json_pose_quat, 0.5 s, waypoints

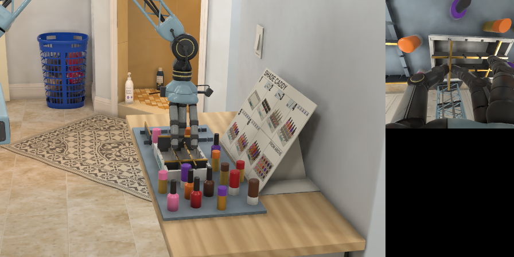R 683 -39 91, -6 -9 -99, -14 -98 10, 0, tips 0 -12 175, 30 94 176, 0 9 178, -30 97 176. Camera 105 -1649 738, 34 88 -34, 94 -35 4
{"arm": {"position": [0.683, -0.039, 0.091], "rotation": [0.048, 0.996, -0.074, -0.029], "gripper": 0.000, "thumb": [0.000, -0.012, 0.175], "index": [0.030, 0.094, 0.176], "middle": [0.000, 0.009, 0.178], "ring": [-0.030, 0.097, 0.176]}}

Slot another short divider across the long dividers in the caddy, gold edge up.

{"arm": {"position": [0.683, -0.039, 0.081], "rotation": [0.050, 0.996, -0.074, -0.009], "thumb": [0.000, -0.001, 0.171], "middle": [0.000, -0.007, 0.169]}}
